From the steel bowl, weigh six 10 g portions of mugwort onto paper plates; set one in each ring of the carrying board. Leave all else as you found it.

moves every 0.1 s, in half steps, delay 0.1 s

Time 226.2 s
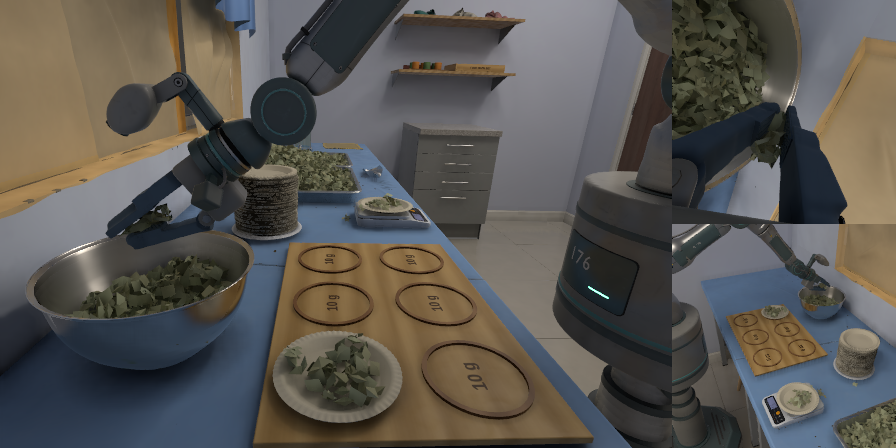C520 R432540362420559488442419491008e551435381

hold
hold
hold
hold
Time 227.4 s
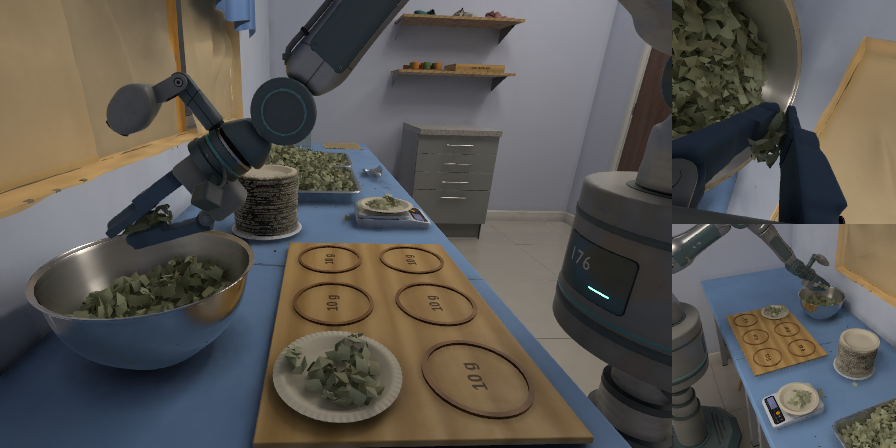C520 R432540362420559488442419491008e551435381

R508490531500504500500
R510484556500508500500
R513480572500510500500
R515474594500512500500
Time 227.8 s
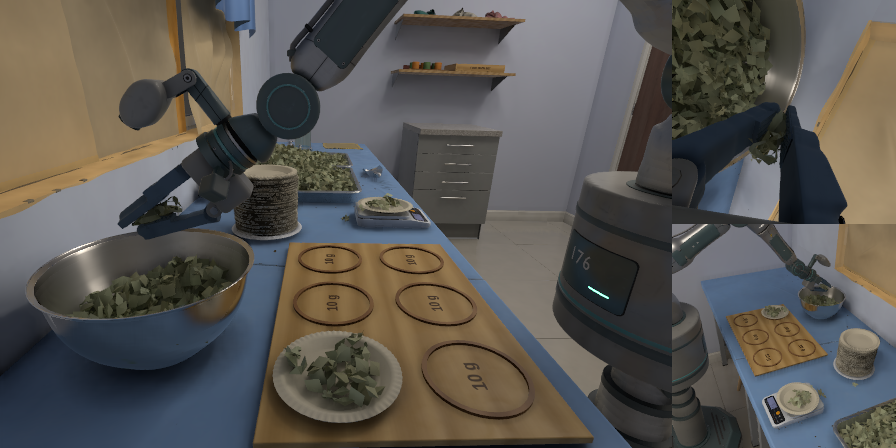C520 R433539369419559491442419493008e552434383

R520470608500514500500
R527468616500516500500
R530468614500518500500
R533468613500518500500
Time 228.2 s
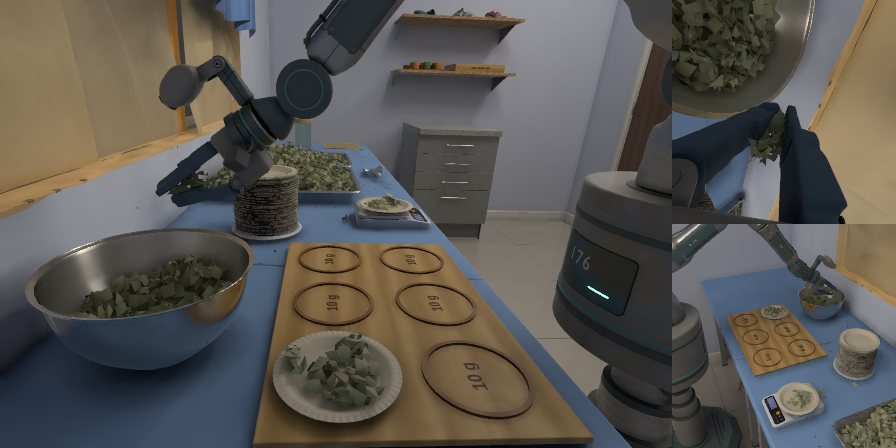C520 R437533391419558499442419499008e555427392

R535470612500518498500
R540468611500516500500
R543468609500516500500
R546468608500518500500
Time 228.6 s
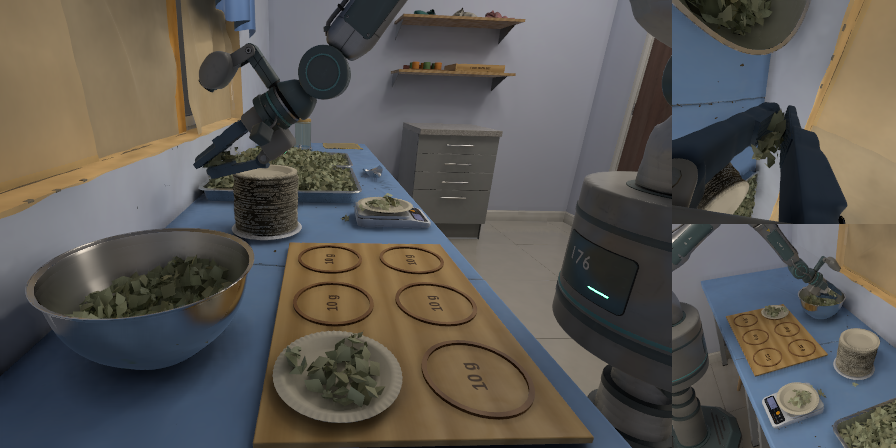C520 R444527413419559508442419506008e560421401

R547468607500518500500
R552468603502518500500
R557468601502518500500
R560468600502518500500
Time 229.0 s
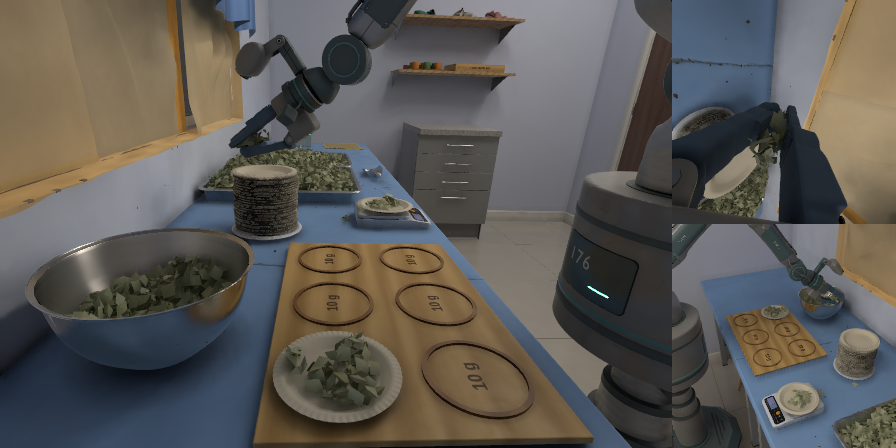C520 R453522434421559517443419513008e567415409

R563474600500518500500
R567486600500518500500
R570500598500518500500
R573518591502520499500
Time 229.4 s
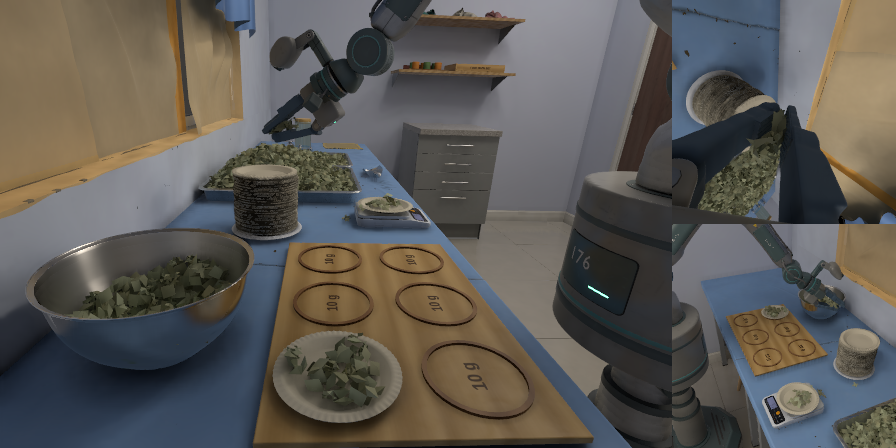C520 R466518454423559526445419520008e575409416

R575530587502520499500
R575540582502518499500
R576544582500518500500
R580546577500518500500
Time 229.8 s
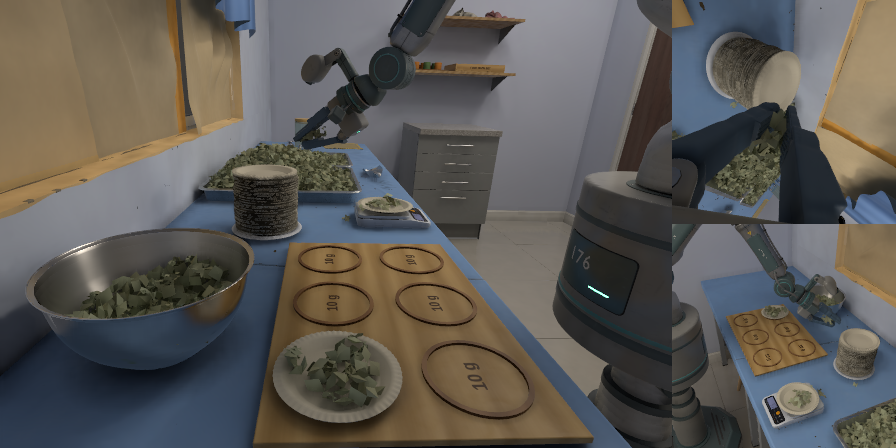C520 R480525472427559536447419526008e578410423

R583546574502518499500
R585544569502518499500
R588546569502518499500
R588546567500520500500
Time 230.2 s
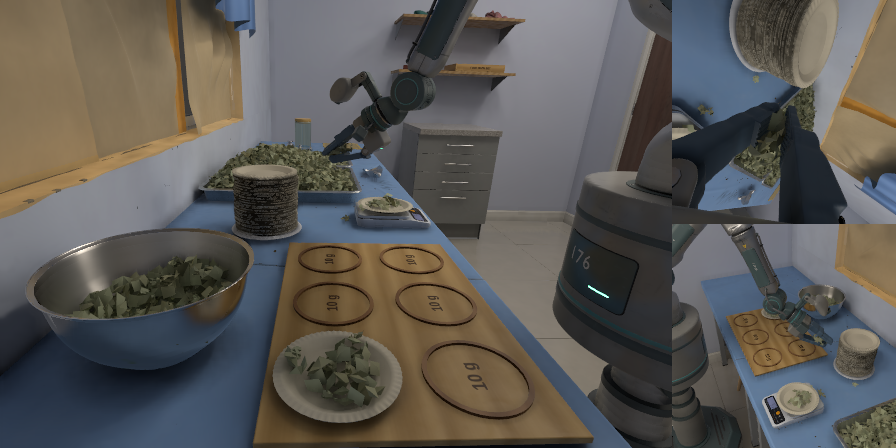C520 R496534487432559544451419532008e579413433

R591548562500520500500
R592548559500520500500
R594548556502518499500
R596548553502518499500
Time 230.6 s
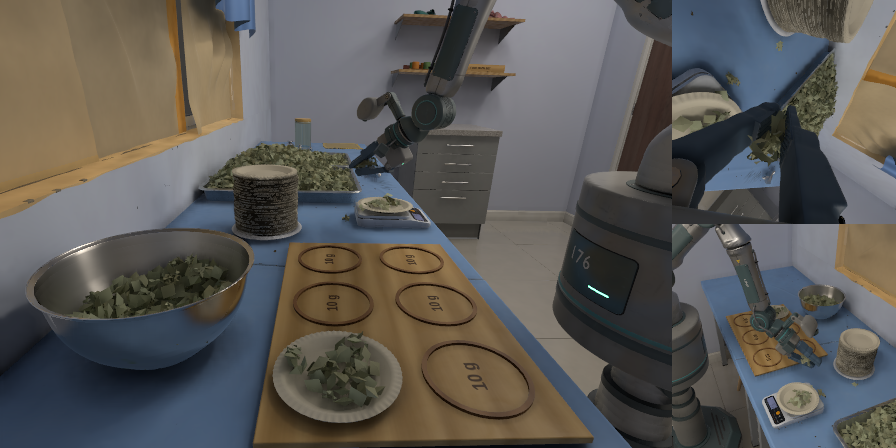C520 R514544500438559552456419538008e581418443

R594550548501518499500
R578554536500516500500
R557558523499512499500
R533542506488506489500
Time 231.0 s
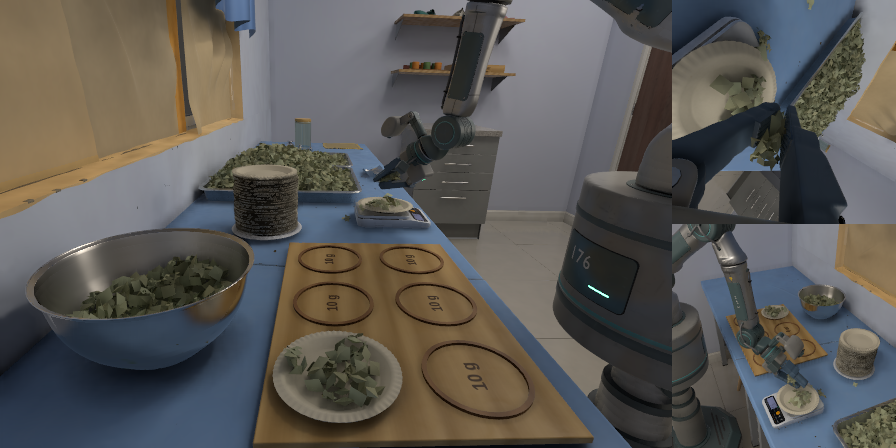C520 R531556509444559558460419543008e583424453

R517518496479502478515
R507492493472502474500
R503482494470502473531
R497480503469500472500
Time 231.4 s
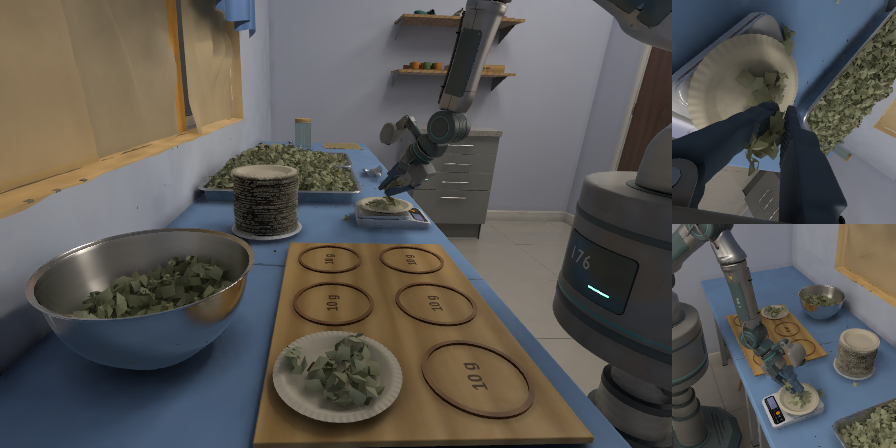C520 R534559509454574550451432555016e585424454

R491484510469500472528
R485492516470500473500
R484498515472500475520
R491500510481500483500
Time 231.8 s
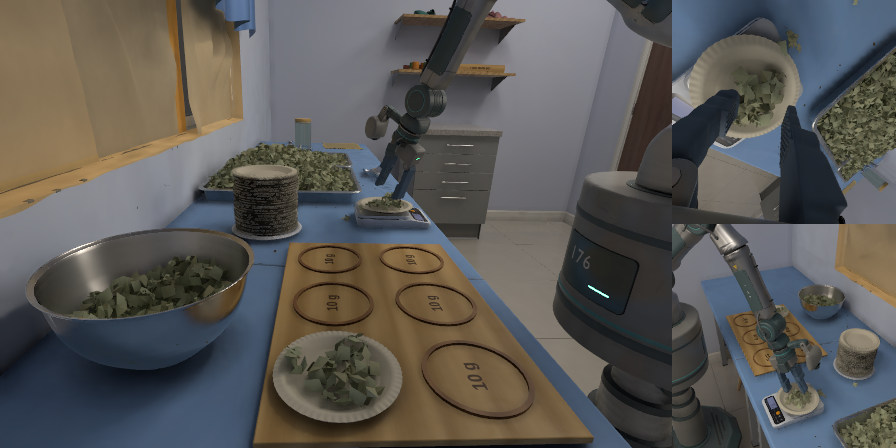C520 R531557512470590533440455566059e587420452

hold
hold
hold
hold
